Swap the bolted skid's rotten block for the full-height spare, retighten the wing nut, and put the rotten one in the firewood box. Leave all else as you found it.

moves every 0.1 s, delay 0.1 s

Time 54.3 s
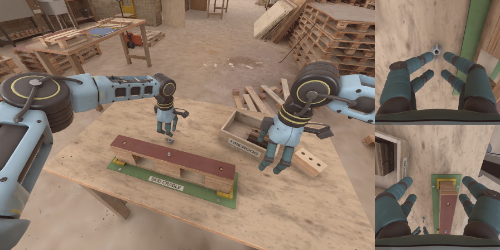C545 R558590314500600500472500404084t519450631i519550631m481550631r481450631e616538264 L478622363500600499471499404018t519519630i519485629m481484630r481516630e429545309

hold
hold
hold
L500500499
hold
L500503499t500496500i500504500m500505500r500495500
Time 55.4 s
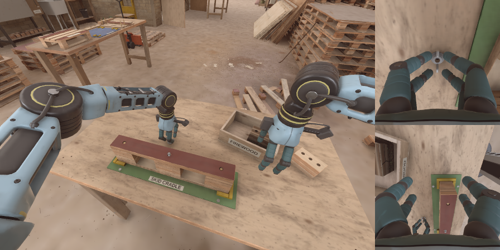C545 R558590315500600500472500404084t519450631i519550631m481550631r481450631e616538264 L479632364500600500472500404016t519516631i519484631m481485631r481515631e431549310

L499505499t500496500i500504500m500505500r500495500
Lt500496500i500504500m500505500r500495500
Lt500496500i500504500m500505500r500495500
Lt500496500i500504500m500501500r500499500
Lt500496500i500504500m500500499
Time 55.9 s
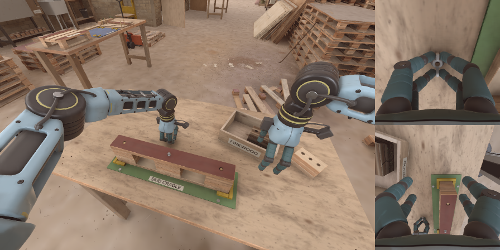C545 R558590315500600500472500404084t519450631i519550631m481550631r481450631e616538264 L479635364500600500472500404004t519510631i519489631m481491631r481509631e431551310

Lt500497499i500506498m500508497r500492497
Lt500489494i500519490m500521489r500479489
Lt500482489i500529481m500531481r500469480
Lt500480488i500531479m500533478r500467478
Lr500468478
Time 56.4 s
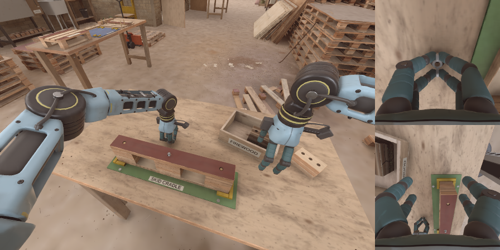C545 R558590315500600500472500404084t519450631i519550631m481550631r481450631e616538264 L479635364500600500472500404000t519507630i519492630m481492631r481508631e431551310

L500497499
L500488499
L500476499
L499460498
L499446498e494473496
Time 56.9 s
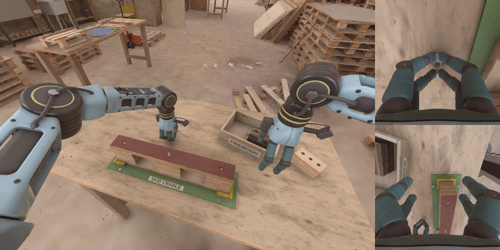C545 R558590314500600500472500404084t519450631i519550631m481550631r481450631e616538264 L479630364500600500472500404000t519507630i519492630m481493631r481507631e431549310

L499436497e495468495
L500431494e494467493
L502436480e488468490
L504445464e482469487
L505464447e476474485
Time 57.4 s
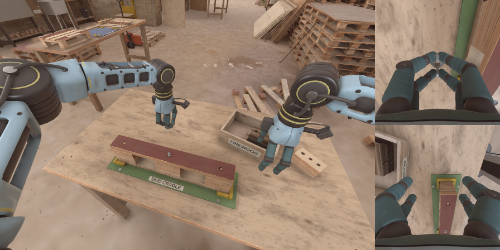C545 R558591314499600500472500404084t519450631i519550631m481550631r481450631e616538264 L479605361500600500472501404000t519507630i519492630m481493631r481507631e426537307

L506481436e475480485
L507494432e478485486
L507500434e482489488
L506504445e488493492
L504507457
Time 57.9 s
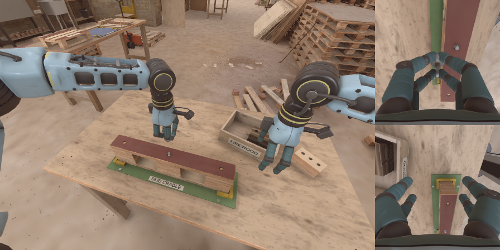C545 R558590315499600500472500404084t519450631i519550631m481550631r481450631e616538265 L482598336500600501471501404000t519507630i519492630m481493631r481507631e417527301

L502512472
L501514484
L500511492
hold
hold
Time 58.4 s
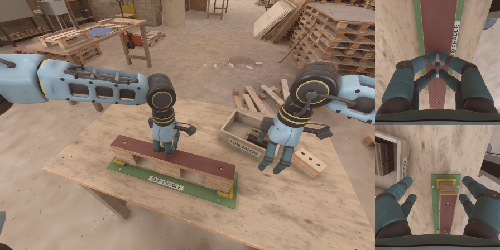C545 R558591315500600500472500404084t519450631i519550631m481550631r481450631e616538265 L483603327500600500472500404000t519507630i519492630m481493631r481507631e414527300

hold
hold
L499501499
L499502500
L500504500
L500505499
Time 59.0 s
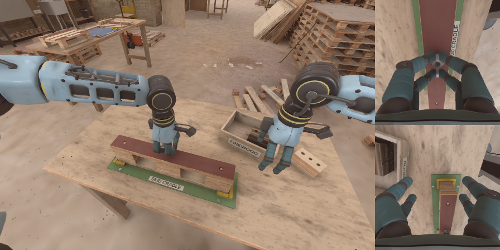C545 R558591315500600500472500404084t519450631i519550631m481550631r481450631e616538265 L483603327500600500472500404000t519507630i519492630m481493631r481507631e414528300

L500505499
L499504499500502500500
L499502499500511500500
L499501499500524500500
L499501499500542500500e499505501
